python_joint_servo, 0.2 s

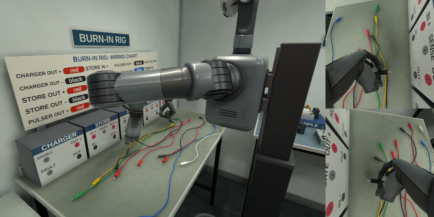R joints 51 65 -62 105 -112 86 1, 500 -185 61, 43 34 -84, -48 -70 -53, 0, tips 16 34 107, 25 55 108, 6 45 63, -14 43 56. L joints 70 61 -83 104 -104 78 9, 498 136 61, 44 -35 -83, 46 -70 54, 0, tips 14 -37 106, 25 -57 108, 6 -45 64, -14 -42 57. Torso joints 672. Base. Camera -53 717 495, 49 -80 -33, -85 -52 0
right.servo_j([0.898, 1.127, -1.074, 1.838, -1.952, 1.506, 0.009])
right.gripper.move(0.000)
right.move_thumb(0.016, 0.034, 0.107)
right.move_index(0.025, 0.055, 0.108)
right.move_middle(0.006, 0.045, 0.063)
right.move_ring(-0.014, 0.043, 0.056)
left.servo_j([1.227, 1.060, -1.443, 1.819, -1.823, 1.353, 0.165])
left.gripper.move(0.000)
left.move_thumb(0.014, -0.037, 0.106)
left.move_index(0.025, -0.057, 0.108)
left.move_middle(0.006, -0.045, 0.064)
left.move_ring(-0.014, -0.042, 0.057)
torso.move(0.672)
base.move(0.000, 0.000, 0.000)

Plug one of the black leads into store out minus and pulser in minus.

right.servo_j([0.893, 1.082, -1.086, 1.804, -1.970, 1.446, -0.080])
right.move_thumb(0.018, 0.045, 0.102)
right.move_index(0.024, 0.045, 0.103)
right.move_ring(-0.013, 0.043, 0.056)
left.servo_j([1.200, 1.060, -1.444, 1.791, -1.829, 1.283, 0.052])
left.move_thumb(0.020, -0.051, 0.099)
left.move_index(0.024, -0.043, 0.099)
left.move_ring(-0.013, -0.042, 0.057)
